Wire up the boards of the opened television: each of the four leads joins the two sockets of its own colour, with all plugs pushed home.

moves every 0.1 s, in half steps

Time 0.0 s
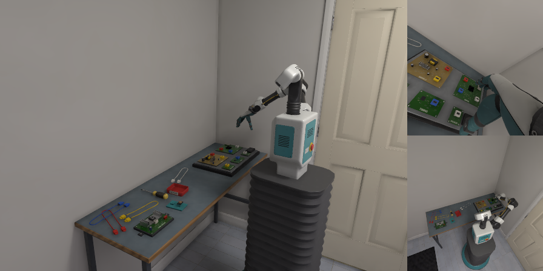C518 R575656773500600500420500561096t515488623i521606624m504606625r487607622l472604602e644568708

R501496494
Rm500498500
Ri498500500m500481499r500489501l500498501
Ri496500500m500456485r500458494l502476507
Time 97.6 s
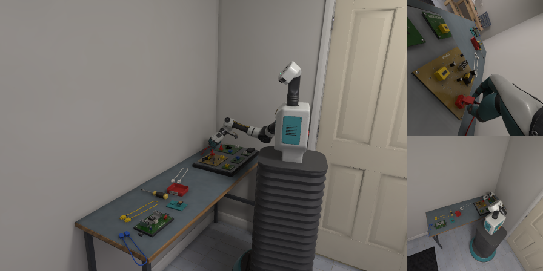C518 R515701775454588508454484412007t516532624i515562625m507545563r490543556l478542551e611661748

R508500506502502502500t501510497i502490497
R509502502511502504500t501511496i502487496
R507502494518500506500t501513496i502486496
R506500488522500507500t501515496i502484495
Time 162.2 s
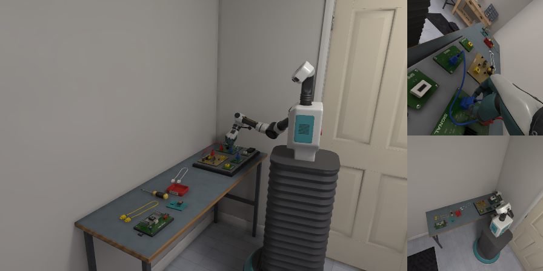C518 R553702791484598506447497415005t513533623i516561625m507545563r490543556l478542551e625656754

R505504495
R503508497
R502512498t507537482i508462479
R503530497
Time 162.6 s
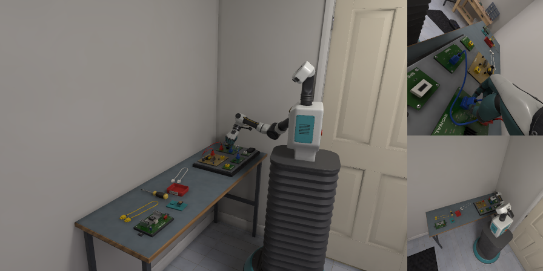C518 R553702791482598508447497415005t513533623i515561625m507545563r490543556l478542551e627657754

R506546499
R506542499
R503532497
hold
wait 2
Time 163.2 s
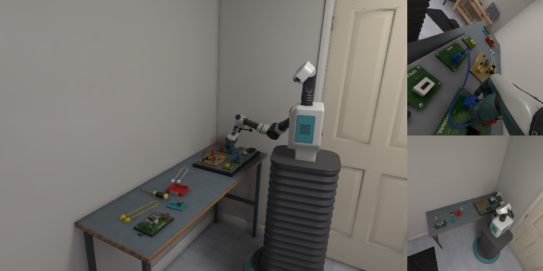C518 R553705791482598508447497415005t513534623i515561625m507545562r490543556l478542551e626657754

R502514498500500498500t506532485i507466483m500500501l500499501
R502500498502500500500t504516494i503482493m500498504r500499502l501498502
R500498500t503496500i501503499m500499506r500498507l501499505
R500494500t502489501i500510500m500499507r500498509l500498505
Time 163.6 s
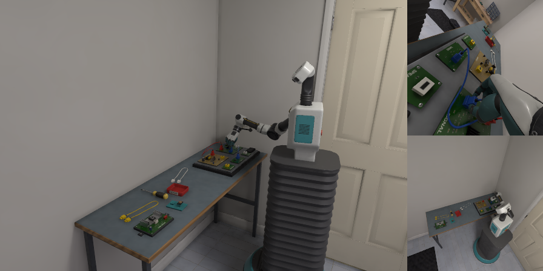C518 R553704792482598508447497415006t514532623i515562625m507544565r490541559l479540553e628658754

R502476498t502487501i500511500m499500506
R501456496i499509500m499500505r500500504l500500502
R501436496t500497500i499503500m499500509l501500502
R500428498m500500504
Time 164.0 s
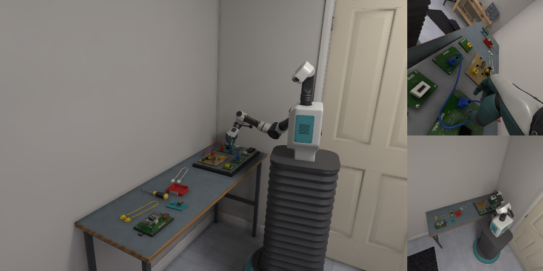C518 R553696792482598509447498415023t515521624i515574625m506543575r490540566l479540558e629657755

R500432498i500498500l500500502
R502444498i500498500l500500501
R501466496
hold
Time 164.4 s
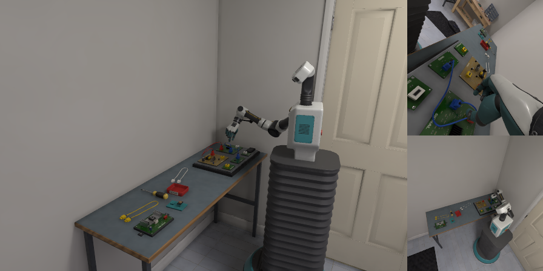C518 R553687792482598509447498415022t515521624i515572625m506543575r490540566l478540559e630654758

hold
hold
R502496498
hold
hold
R503496497
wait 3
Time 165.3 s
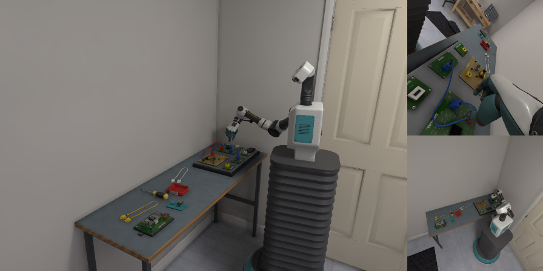C518 R553687792482598509447498415022t515521624i515572625m506543575r490540566l478540559e630654758

R484498473495506497500t500503500i500497500m500500499
R465500444490512494500t501515497i502485497m500500497r500500498l501500499
R448504417488516491500t500505499i500495499m500500499r500500499l501500500
R442506407485520489500t501517495i502483495m500500498r500500498l500500499
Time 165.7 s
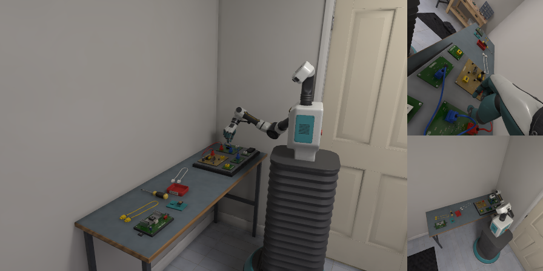C518 R548688783486599505441495419007t516531623i516563624m506543572r490540565l479540558e626657754

R438506399483524489500t499494502i499506502m500500502r500500501l500500501
R439506401484526491500
R440506401484526493500
R441506403484528493500
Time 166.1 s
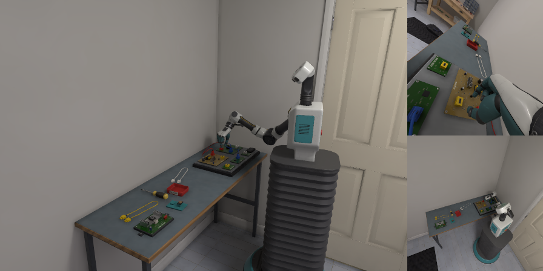C518 R536690765492600496429492430013t515527624i516567625m506543574r490540566l479539559e618665742

R442506400485528495500
R442506398485528495500
R444506400483530496500
R444504398481532496500
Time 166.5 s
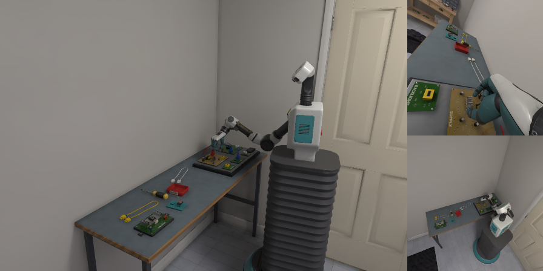C518 R525691744495599486416488446016t515525625i515568626m506543574r490540566l479539559e610671726

R446504399481532498500
R447504401483530498500
R453504412484528500500
R461502427485524499500
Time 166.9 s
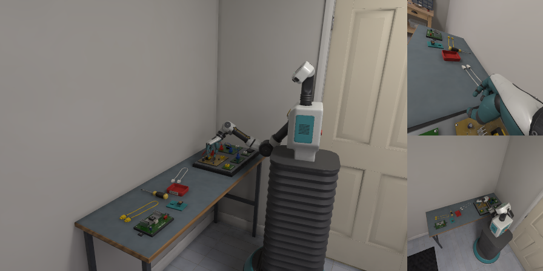C518 R512693722492596473406484471016t515525625i515568626m506543574r490540566l479539559e605674709

R478500458492514500500
R492498481
hold
hold
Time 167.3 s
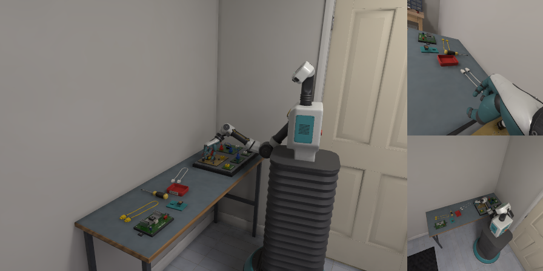C518 R509693717490595470404483477016t515525625i515568626m506543574r490540566l479539559e604674703

hold
hold
B506503503
B516508509
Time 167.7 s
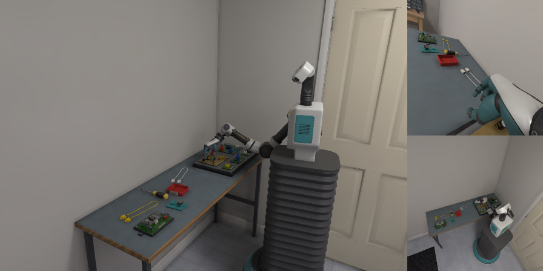C518 R509693716490595470404483477016t515525625i515568626m506543574r490540566l479539559e603674703

B526514516
B535519522
B540522525
B542523526
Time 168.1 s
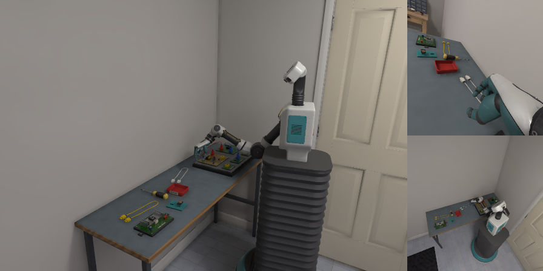C518 R490693706492595469406483471016t515525625i515568626m506543574r490540566l479539559e585674699

B539522524
B535519521
B526514516
B514508509
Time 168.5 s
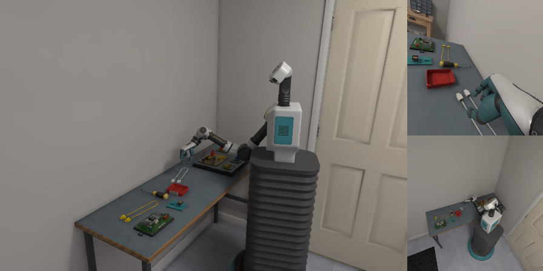C518 R470694694494595469408483466016t515525625i515568626m506543574r490540566l479539559e566674693

hold
hold
hold
hold
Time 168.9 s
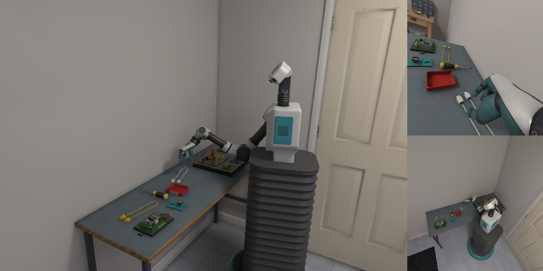C518 R470693693494595469408482465016t515525625i515568626m506543574r490540566l479539559e565674692

hold
hold
hold
hold
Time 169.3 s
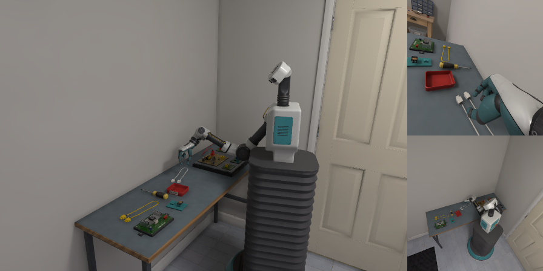C518 R469693693494595469408483465016t515525625i515568626m506543574r490540566l479539559e565674692

hold
hold
R493502497495506497500
R483506498489514496500
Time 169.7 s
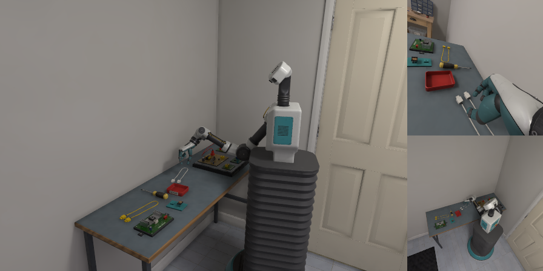C518 R469694693494594468407483467016t515525625i515568626m506543574r490540566l479539559e565674692

R475512498482520494500
R471514498478524493500
R471516498477526491500
R470518496478526493500
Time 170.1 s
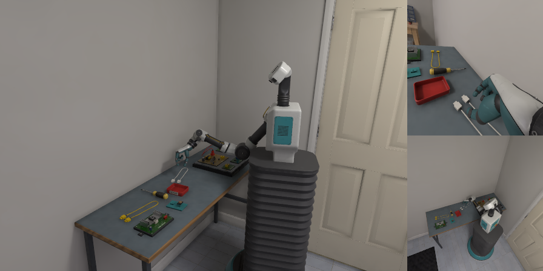C518 R463697693493589455402485484016t515525625i515568626m506543574r490540566l479539559e563672694

R472520496478524493500
R472520496478524493500
R475520498478526493500
R477522497477526491500
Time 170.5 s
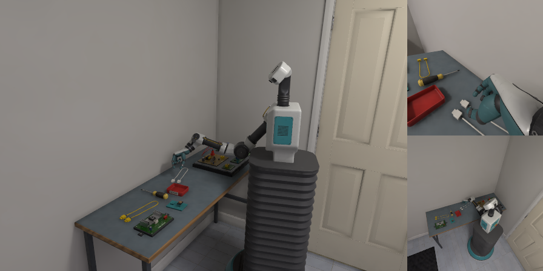C518 R457701692489582443401489503016t515525625i515568626m506543574r490540566l479539559e561671694

R479526499475526491500
R482528500477524491500
R489530498482520492500
R493526497487514495500
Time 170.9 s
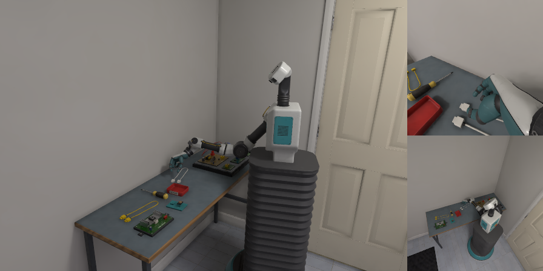C518 R453707692485573433402498520016t515525625i515568626m506543574r490540566l479539559e560670695

R498518498493508497500
hold
R502496498
hold
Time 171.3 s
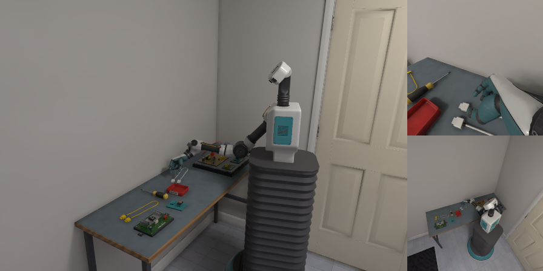C518 R452710692483571431403500524016t515525625i515568626m506543574r490540566l479539559e560670695

hold
hold
R498510484
R497526470
R496536466
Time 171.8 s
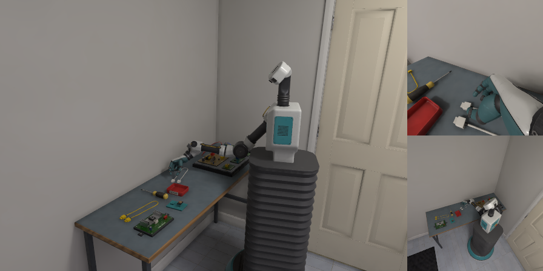C518 R452711690483571431403500524016t515525625i515568626m506543574r490540566l479539559e560670693

R499538476
R499530486
R501522494
hold
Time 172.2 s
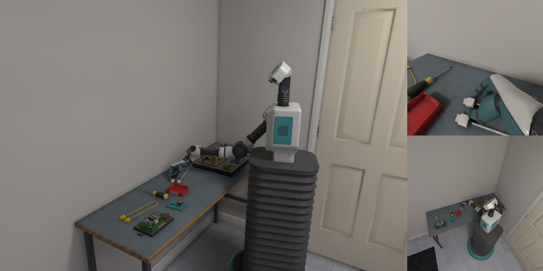C518 R451719686483571431403500524016t515525625i515568626m506543574r490540566l479539559e558669692

R504502499
hold
Rt499506500i500494500
hold
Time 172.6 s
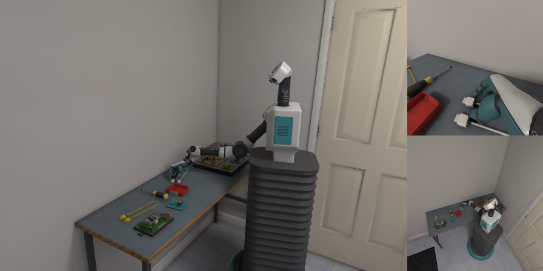C518 R451719686483571431403500524014t516527625i516567626m506543574r490540566l479539559e558669692

Rt499507500i500494500
R502500498t499506499i500493499
Rt499506499i501493499
Rt499502499i500497499
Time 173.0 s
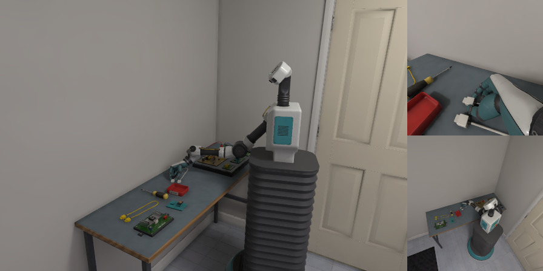C518 R451719686483571431403500524007t516531625i516563626m506543574r490540566l479539559e558669692

Rt500510497i501490497m500500499r500500499l500500499
Rt500517494i502483494m500500497r500500497l500500497
Rt501523492i503478491
Rt502521492i504478491m500500497r500500497
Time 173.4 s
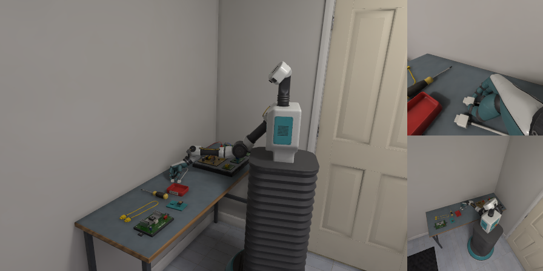C518 R451719686483571431403500524005t516533624i515562625m506544572r490540563l479540557e558669692

Rt502520493m500500497r500500497l501501498
Rm500500497l501501498
Rm500500497r500500497l501501498
Rm500500497r500500497l500500498
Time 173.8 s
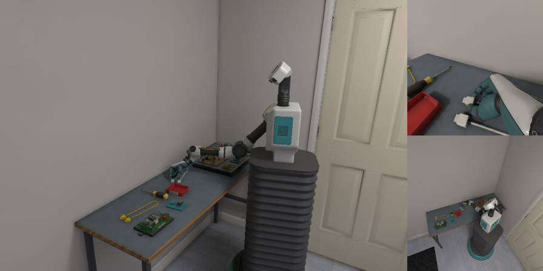C518 R451720686483571431403500524005t517533624i517562626m506544568r490540560l479541554e558669692

hold
R503494497t501524491i503474489m500500497r500501497l500500498
R508476500498498498500t502530487i504468485m500500497l500501498
R511450502495496497500t502528488i504471486m500500497
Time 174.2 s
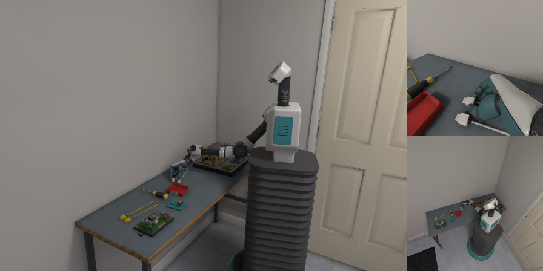C518 R452717686484570431403501523005t515533624i517561625m506544565r490541557l478541552e559669692

R507412496492494500500t502521493i502479492m500501498r500501498l500501499
R505386485490494502500t502515496i501485495m500501498l500501499
R506368472487492505500t502517494i503483494r499501499
R510360465484490504500t503520493i504479492r499502500
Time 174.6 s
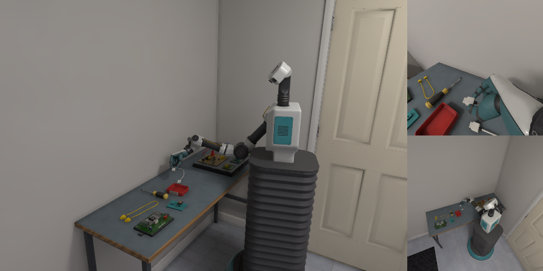C518 R453694683486564425402501518006t516532624i515562626m506545562r490542556l478542551e561671691

R513352460485488506500t503524491i504476490
R518352461487488505500t503527489i504473488r500501500
R520352461489490507500t503530487i505470486
R520350461489492507500t504532485i506468484
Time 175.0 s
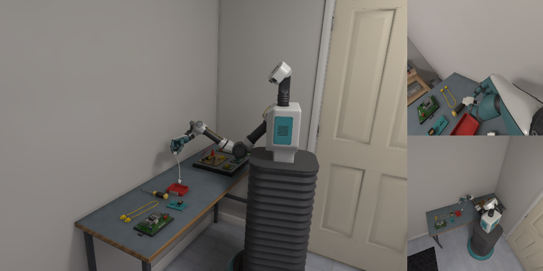C518 R457664675489557419401498512005t515533624i517562626m506545562r490543556l478542551e558669688

R520350463490494509500i504467483
R520352469492496512500
R520350481495502513500
R521352495499508515500t504528488i506470486
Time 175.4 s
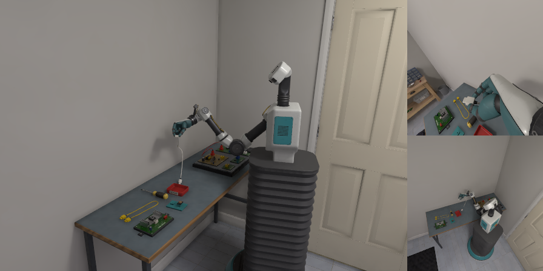C518 R460638670487553416401492511005t516533624i515561625m506545562r490543556l478542551e552663685

R525350511502514518500t503521492i504478491r500500499
R528354524502520520500t502514496i503484495m500501500
R537356537503524522500
R545372543502528520500t501516495i503482494
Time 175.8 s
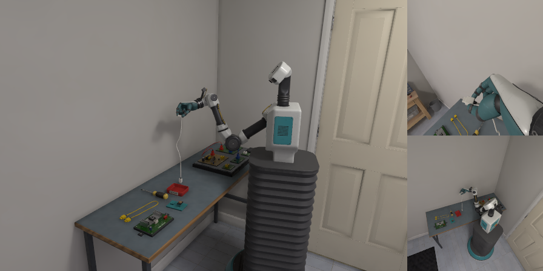C518 R465609675469551420405479523007t517532624i516562626m506545562r490543555l478542551e545655684

R551400554502532516500t501516495i502484494
R553434564502536510500t501518494i502483494
R558466575500540502500t501521492i503480492
R562484584500544498500t502524491i504477491
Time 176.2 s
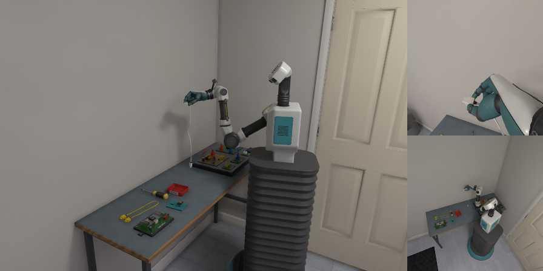C518 R475594689446549431416472546006t517532624i515561626m506546562r490543555l478542551e543652687

R569496597500548498500t502527489i505474488
R575498602502552498500t503530487i506471486
R580500609502556498500t503533485i507468484
R583500612502558498500
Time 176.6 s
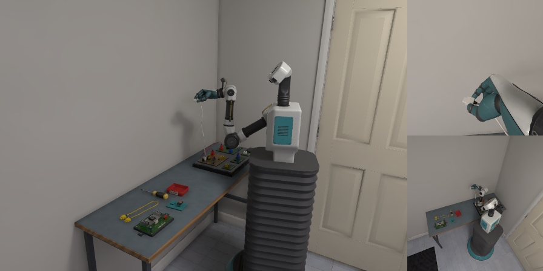C518 R491593715423549458441473576006t517533624i515561625m506546562r490543555l478542551e545654695

R586500616502560500500
R586498616504562499500
R587498620506564499500
R587498620509566496500
